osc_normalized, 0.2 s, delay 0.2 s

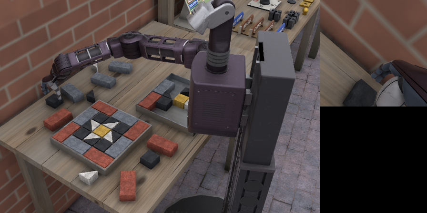R 695 -183 52, 0 0 -100, 90 -43 0, 64, tips 13 1 104, 20 77 105, 5 77 105, -8 34 55, -18 33 50. Base. Camera 73 914 1002, 12 -75 -65, -99 -16 0

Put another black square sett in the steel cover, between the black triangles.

[-0.003, 0.000, -0.001, 0.000, 0.000, 0.000, -0.59, 0.000, 0.000, 0.000, 0.000, 0.000, 0.000, 0.000, 0.000, 0.000, 0.000, 0.000, 0.000, 0.000, 0.000, 0.000, 0.000, 0.000, 0.000]
